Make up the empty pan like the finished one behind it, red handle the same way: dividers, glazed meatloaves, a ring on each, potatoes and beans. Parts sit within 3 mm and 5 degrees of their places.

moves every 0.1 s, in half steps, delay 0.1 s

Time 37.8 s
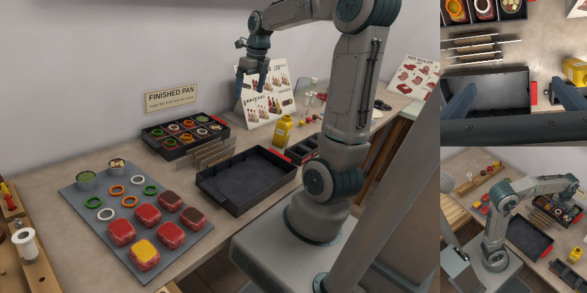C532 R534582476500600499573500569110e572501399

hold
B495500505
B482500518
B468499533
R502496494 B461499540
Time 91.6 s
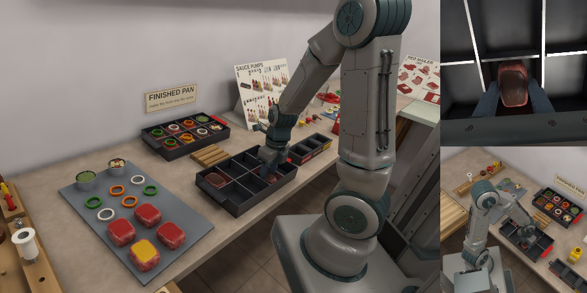C532 R555636428501600499573500569042e566504380

hold
hold
hold
R500494500
R500482498
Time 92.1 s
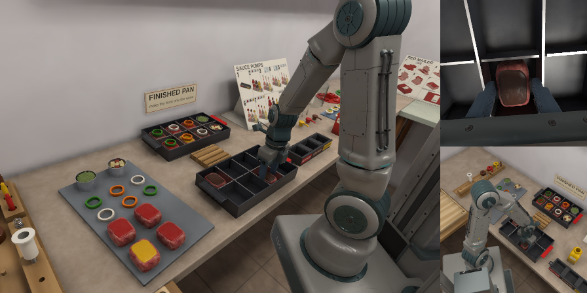C532 R555636428501600499573500569053e566504380

R500468498
R500454500
R487446487500500500513
R462442464500498500500
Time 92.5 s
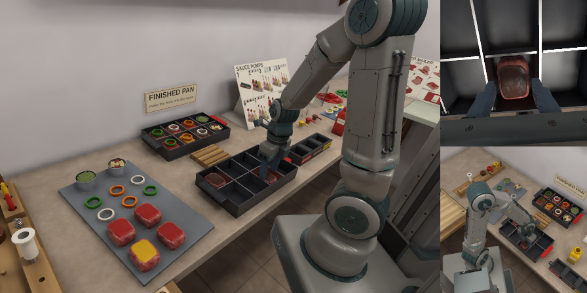C532 R555630428500600500573500569053e570502376

R439452441498496500500
R423472430498496500500
R417490426500496500500
R416498422500496500500
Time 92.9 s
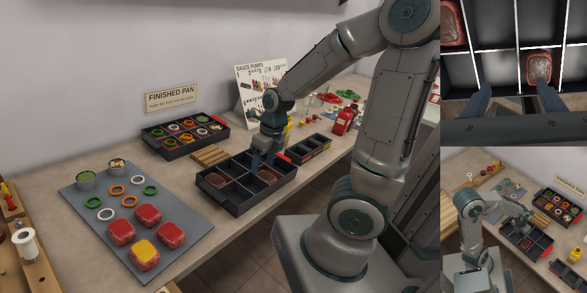C532 R544621418501600499571500570066e578500366

R416500420500496502500
R416500422498496502500
R416500422498496500500
R416502422498496500500
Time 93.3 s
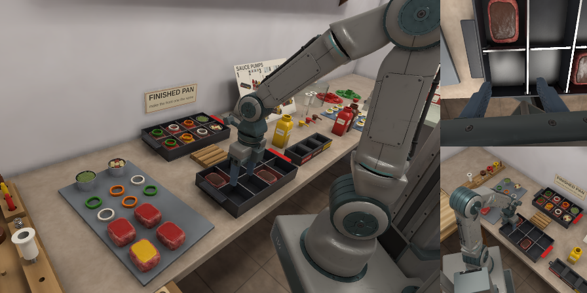C532 R527621402501600500569500572066e576500364

R414502422500496502500
R416500422500496502500
R416500422500496502500
R416500422498496500500
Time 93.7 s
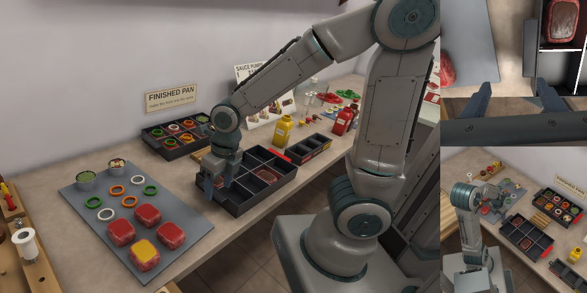C532 R509621385501600500567499574066e568501362

R416502422498496500500
R416506422498496500500
R427516432500496502500
R444528449500496502500
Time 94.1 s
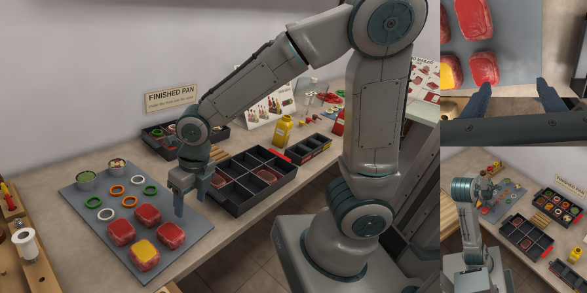C532 R492621369501600500565499576066e556504359

R465526468
R485514485
hold
hold
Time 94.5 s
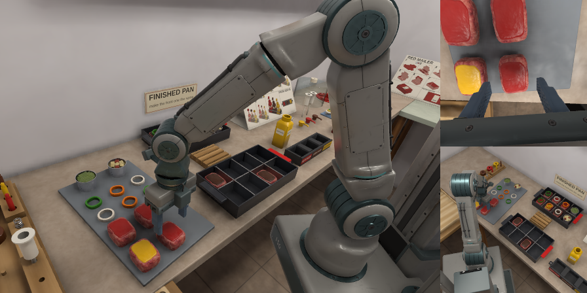C532 R483626362501600500564500577066e548507357

hold
hold
R502518502500498500497
R502536500
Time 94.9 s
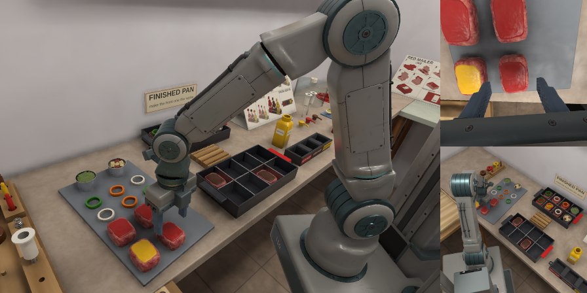C532 R484626362501600500564500577066e548507357

R500548500500500498497
R500544500
R500530500500500500497
R500516500
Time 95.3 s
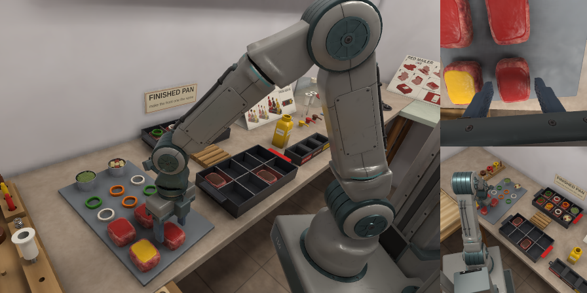C532 R484634362502600500564499577060e542510357

hold
hold
R500500500500500500497
hold
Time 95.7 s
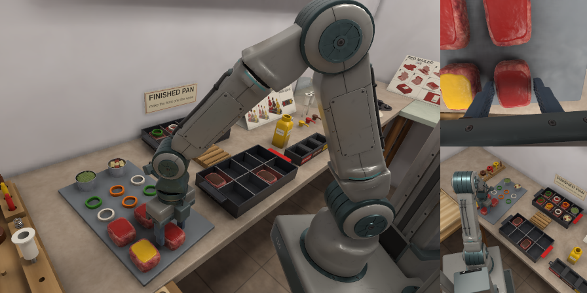C532 R484636362501600500563499577057e541511357

R500500500500500500497
hold
R500500500500500500497
hold
R500498500500500500497
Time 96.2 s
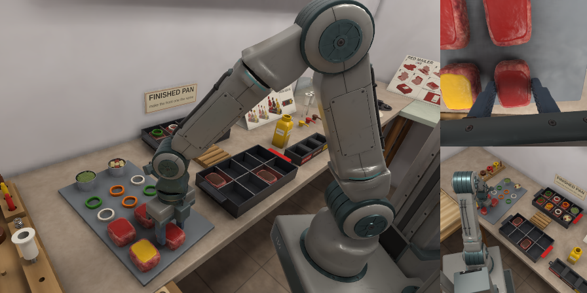C532 R484636362501600500563499577050e541511357

R500484500500500500497
R502466502500500500497
R513438513500502500497
R529418527500506500497
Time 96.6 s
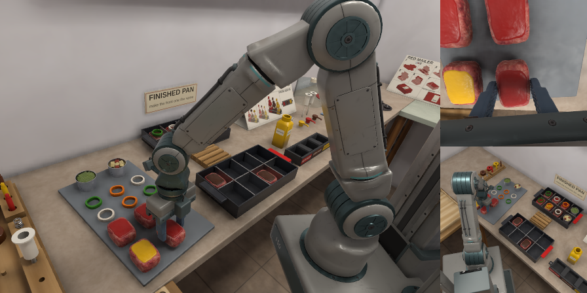C532 R484632362501600500563499577048e543509357

R554428551500506500500
R573452568500506500497
R583478576500506500500
R584492578500506500497
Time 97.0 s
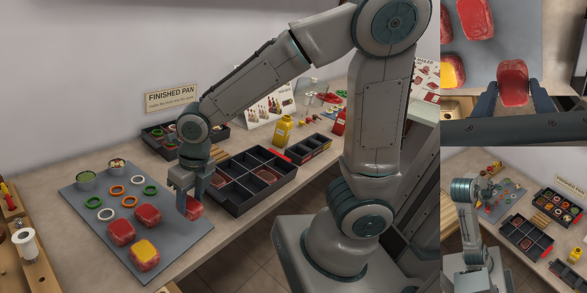C532 R496619373501600500567500575046e559503360

R584500580500506500500
R584500580500508498497
R586502580500508498500
R583508576500506500497
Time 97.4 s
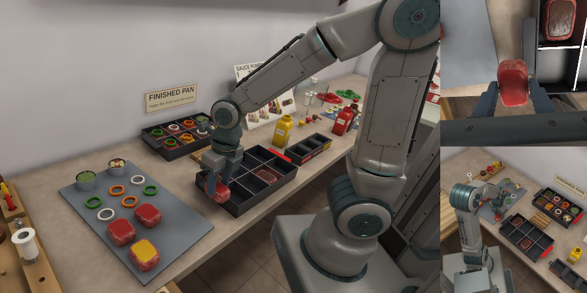C532 R513619389501600499570500571044e571501362

R567518563502504500500
R548526546502504498497
R525520525
hold
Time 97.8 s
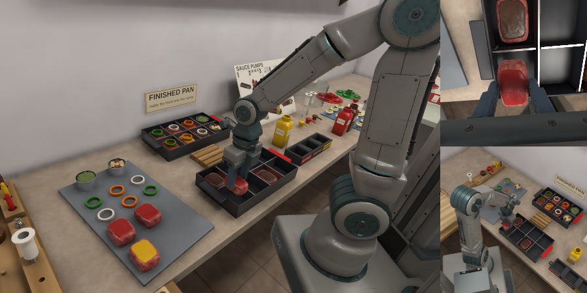C532 R526623401501600499573500569043e575500364

R500500500500500500497
hold
hold
R502514498
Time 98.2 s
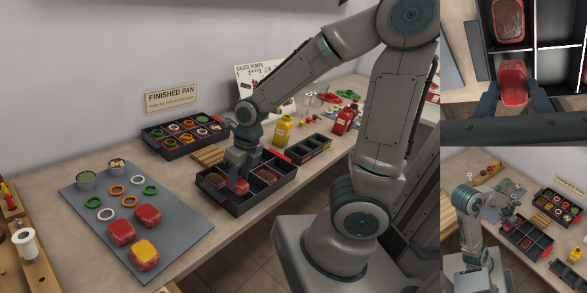C532 R526623401501600499573500569043e574500365

R502530496
R502542496500500500497
R502546498
R500540500
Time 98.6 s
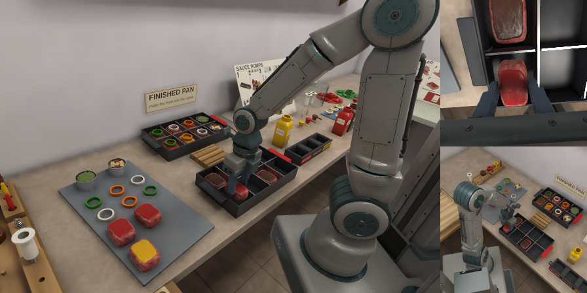C532 R527630401501600499573500569042e569501366

R500532500
R500522500
R500514500
hold
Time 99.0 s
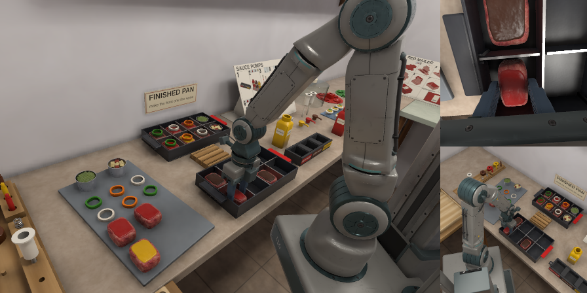C532 R527636401501600499573500569042e562503369

R500500500
hold
hold
R500500500500500500511
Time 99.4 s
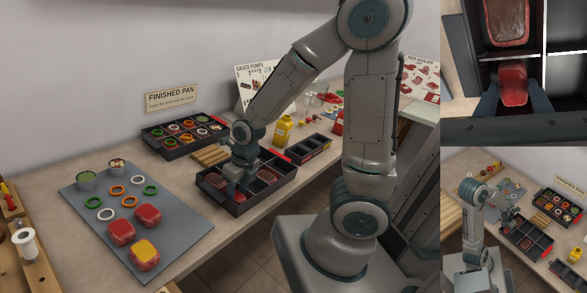C532 R527637401501600499573500569042e561503369

hold
hold
hold
R500498500
R500488500
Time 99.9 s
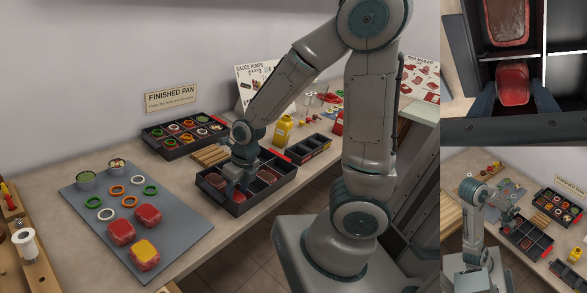C532 R527637401501600499573500569053e561503369

R500474500
R502460500
R496450498500500500513
R473444489500498500500
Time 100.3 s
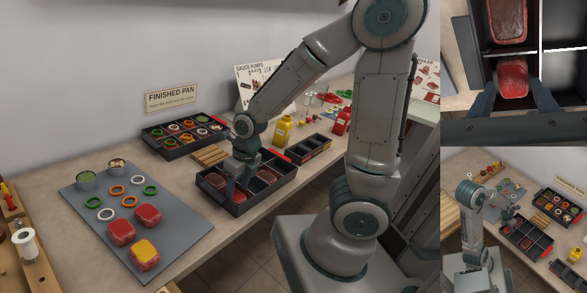C532 R527630401501600499573500569055e566502367

R443446477500496500500
R419462468500494500500
R410480464500492500500
R404494461500492500500
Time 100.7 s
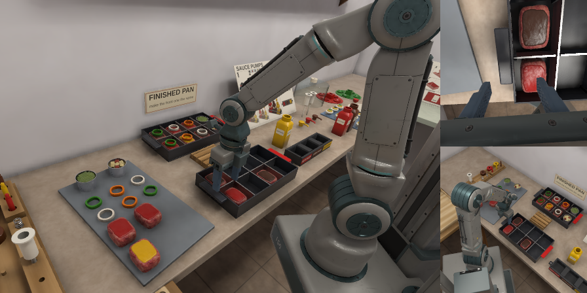C532 R515621396501600500570500571066e570501364

R404500461500492500500
R404502461500494500500
R404500463500494502500
R404500461498492502500
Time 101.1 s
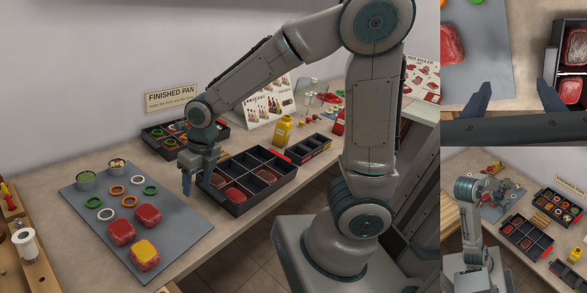C532 R495621388501600500567499575066e557504364

R404502461498492500500
R404506461500492500500
R410512464500494502500
R429522473500494502500
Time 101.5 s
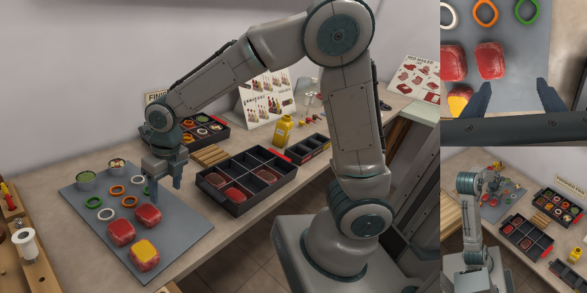C532 R475622380501600500562499578066e544509362

R451528482
R474520491500498500500
hold
hold
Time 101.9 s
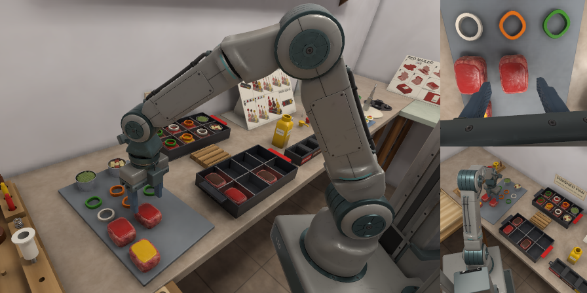C532 R466626377501600500561499580066e534515361

hold
R502518500500500502497
R504536498
R504548500500500500497
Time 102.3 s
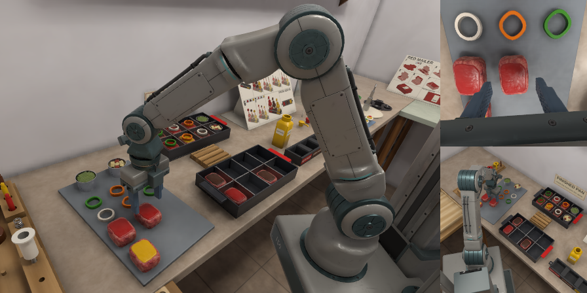C532 R466628377500600500561500580063e534515361

R502546500
R500532500500500500497
R500516500
R500504500
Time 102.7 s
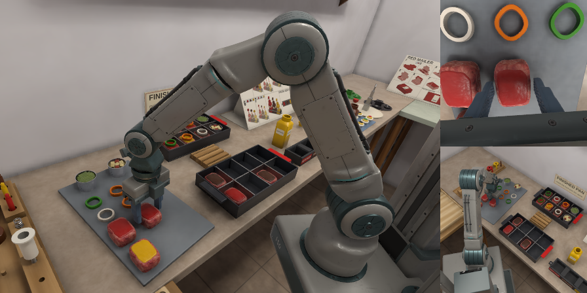C532 R466636377501600499561500580057e530518362

hold
R500500500500500500497
hold
R500500500500500500497
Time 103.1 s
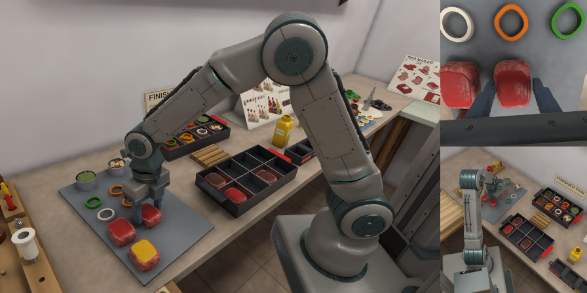C532 R466637377501600500561500580054e529518362

hold
R500500500500500500497
hold
R500496500500500500497
R500484500500500500497
R502466502500500500497
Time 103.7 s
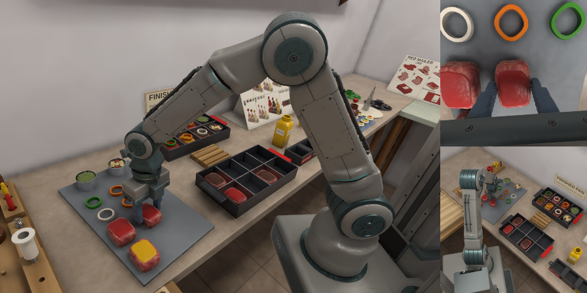C532 R466636377501600499561500580049e529518362

R514438511500502500497
R529420525500506500497
R552428548500506500500
R569452565500506500497
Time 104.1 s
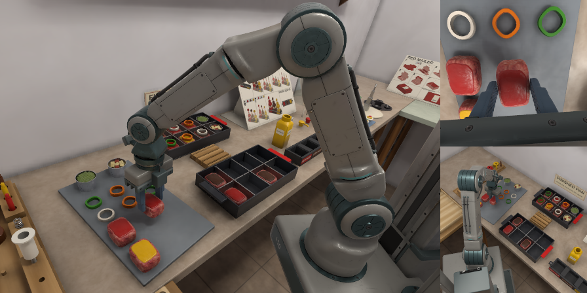C532 R469625379501600500562500578047e537513362

R581478574500506500500
R583492576500506500497
R584498578500506500500
R582500578500506498497
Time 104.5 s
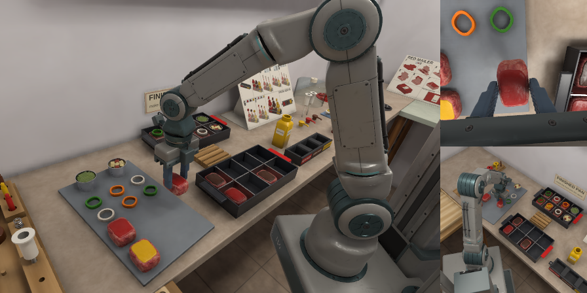C532 R484619393500600499565500576045e549507366

R584500578500506498500
R582500578500506500497
R584498578500506500500
R584498578500506500500
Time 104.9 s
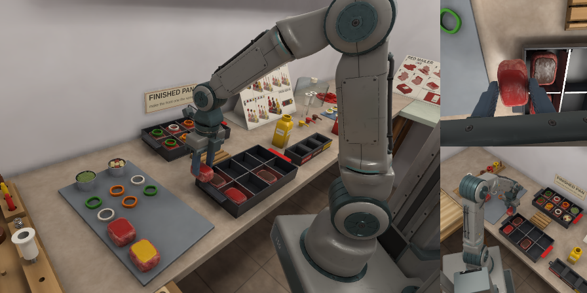C532 R502619409500600499568501573044e557505370

R585502576502506498497
R581508576502506498500
R565518561500504500500
R546526544500504500500
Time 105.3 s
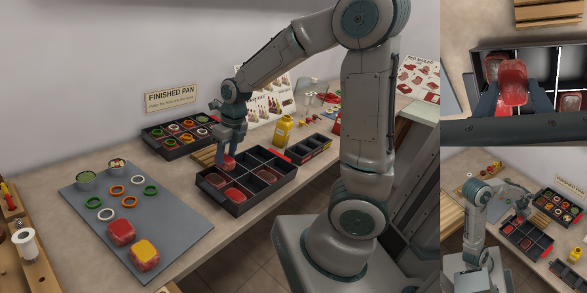C532 R519620425500600499571500570043e562504374

R523520521500502500497
R508508506
hold
R500498500
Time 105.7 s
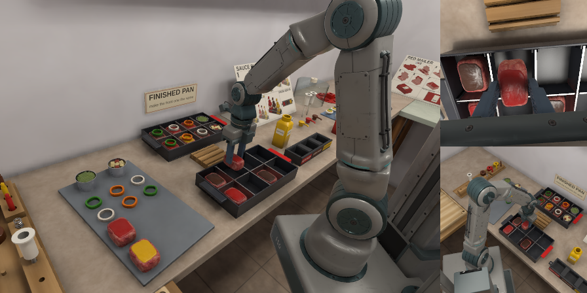C532 R525623431500600499573501569042e560505377

R500500500
R500514498502502498500
R502528496
R502540498
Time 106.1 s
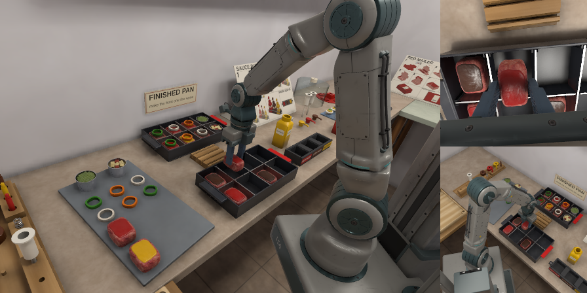C532 R525625431501600500573500568042e560505377

R502546500
R500542500
R498534498
R500522498
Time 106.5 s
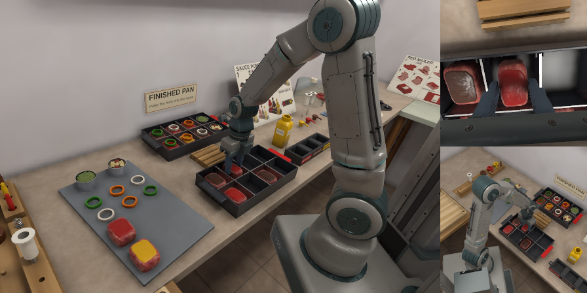C532 R525634431501600500573500568042e555508381

R502512500
R500504502
R500502500
hold
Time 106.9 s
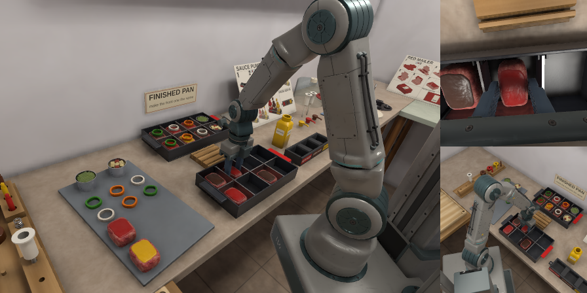C532 R525637431501600500573500568042e553509383

hold
R500498500500500500511
hold
R500498500
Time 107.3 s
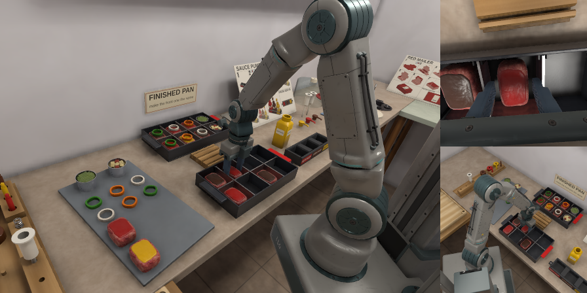C532 R526637431501600500573500568053e553509383

R500488500
R500476500
R500460500
R498448494500500500513
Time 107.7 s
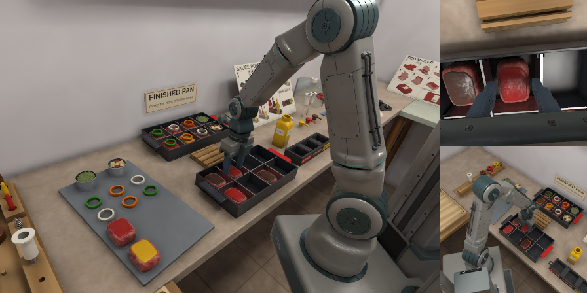C532 R526633431501600500573500568053e554508382

R481442469
R461444440500498500500
R444462417
R438482407
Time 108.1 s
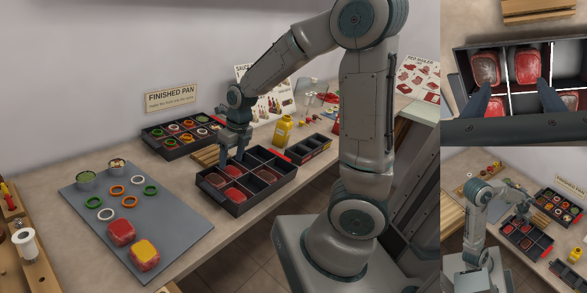C532 R520622423501600500573499569066e561504374

R437496401498498500500
R435500401
R435500401
R435500401
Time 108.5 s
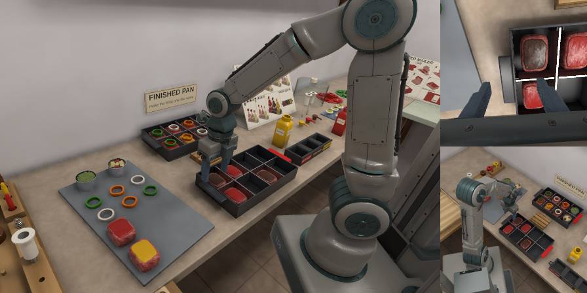C532 R507621402501600500572499569066e562503367

R437500401500498500500
R437500401
R437500401
R435500401
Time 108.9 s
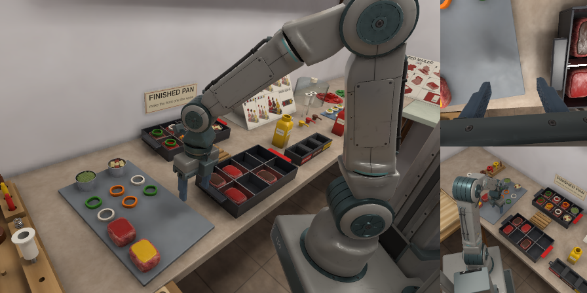C532 R494621382501600500571499570066e557504362

R435500401498498502500
R437502401
R437504403e455518478
R438510405500498500500
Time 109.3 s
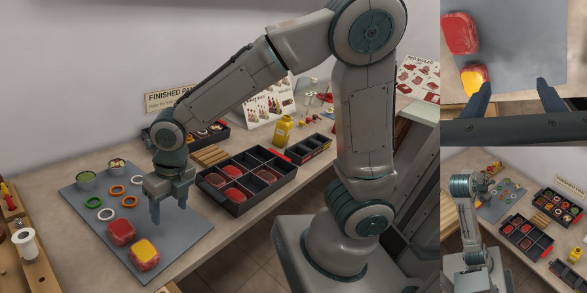C532 R481621361501600500571499570066e550506356

R450522424
R465530444
R481520473
R494508492
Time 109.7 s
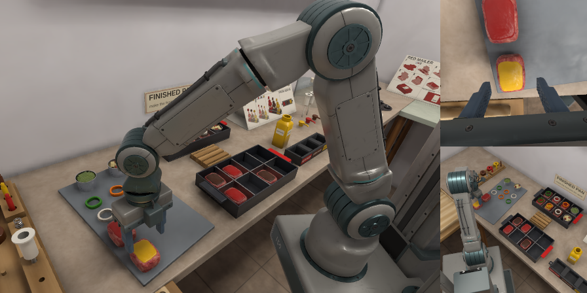C532 R471626347501600500570499571066e540511351

hold
hold
hold
hold
R500518502500500500497
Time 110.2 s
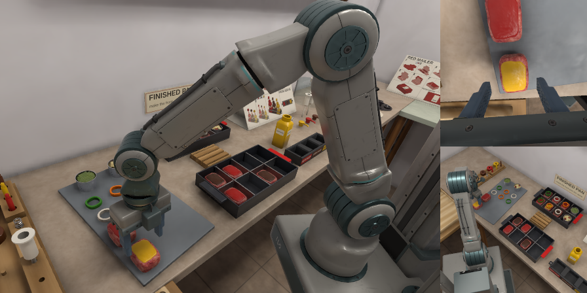C532 R471626347501600500570499571066e539512351

R500536502
R502548502500500500497
R500544500
R502530500500500500497
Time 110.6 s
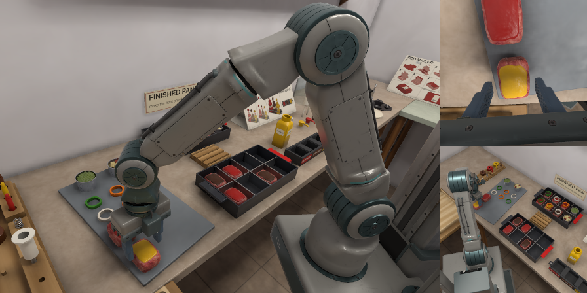C532 R471632347501600500570499571061e536514351

R500516500
hold
hold
R500500500500500500497
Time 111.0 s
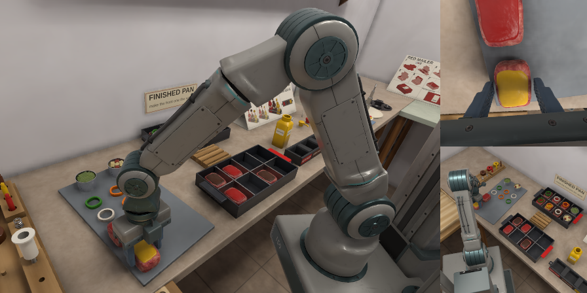C532 R471636347501600500570499571058e533515350

hold
R500500500500500500497
hold
R500498500500500500497
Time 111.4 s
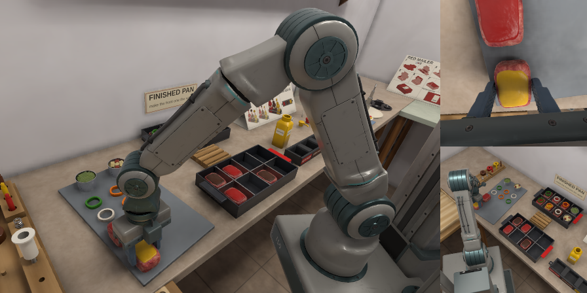C532 R471637347501600500570499571052e533515350

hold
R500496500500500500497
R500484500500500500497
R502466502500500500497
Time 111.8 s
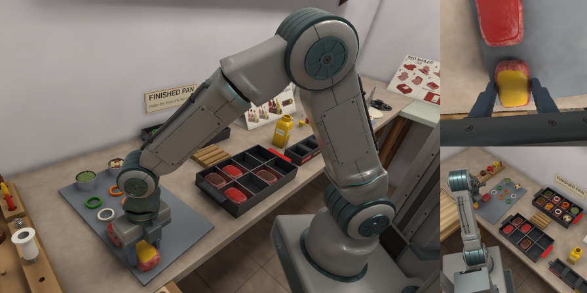C532 R471636347501600500570499571049e533515350

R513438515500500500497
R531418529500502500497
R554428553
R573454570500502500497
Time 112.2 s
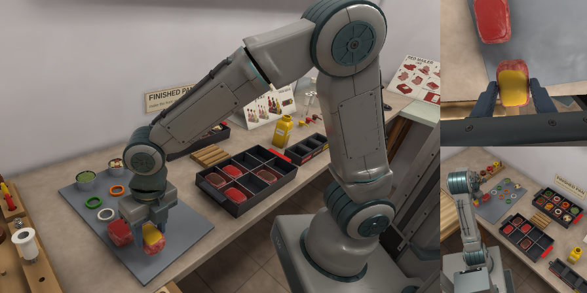C532 R475623351501600500571499571047e542510352

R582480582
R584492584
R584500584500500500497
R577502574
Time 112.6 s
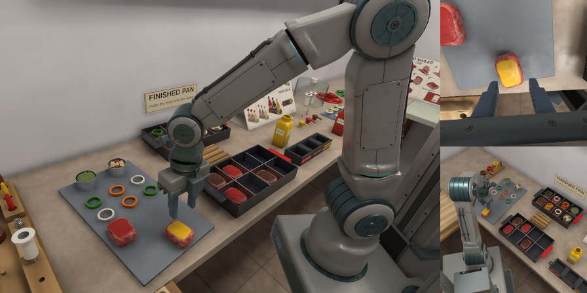C532 R492619367500600500571500570042e557504358

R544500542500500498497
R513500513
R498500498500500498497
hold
